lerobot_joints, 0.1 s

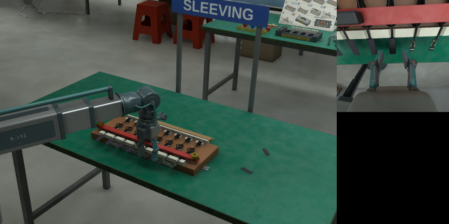R joints -3 93 81 81 0 -93 -30, 669 30 56, -1 0 -100, 54 -84 0, 47. Torso joints 546. Base. Camera 186 -1218 903, 37 81 -45, 91 -41 1
{"j1.pos": -2.8, "j2.pos": 92.5, "j3.pos": 80.7, "j4.pos": 80.7, "j5.pos": 0.0, "j6.pos": -92.8, "j7.pos": -30.2, "grip.pos": 49, "t1.pos": 546.1, "forward.pos": 0.0, "left.pos": 0.0, "turn_left.pos": 0.0}

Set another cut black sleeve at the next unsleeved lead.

{"j1.pos": -1.5, "j2.pos": 94.5, "j3.pos": 94.0, "j4.pos": 93.9, "j5.pos": 0.0, "j6.pos": -94.9, "j7.pos": -30.5, "grip.pos": 49, "t1.pos": 546.1, "forward.pos": 0.0, "left.pos": 0.0, "turn_left.pos": 0.0}
